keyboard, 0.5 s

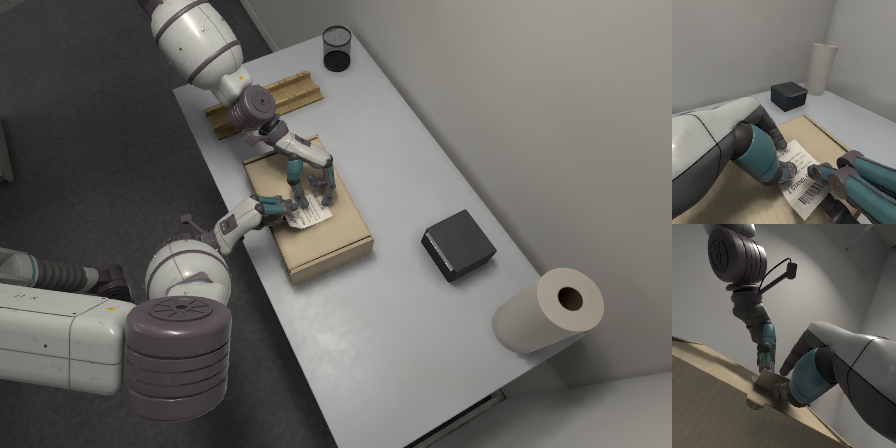R -115 863 448, 77 54 34, 49 -84 22, 6, tips 22 39 153, 24 76 155, 9 55 93. L -51 879 491, 8 81 -58, -99 3 -10, 15, tips 24 -32 154, 23 -82 155, 9 -54 93. Base. Camera 992, 0 90 44, 100 0 0

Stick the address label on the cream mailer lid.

R> a33 r20 s31 k1 j2 x4 thumb -1 1 0 L> a9 r11 s5 z2 thumb -2 -4 -1
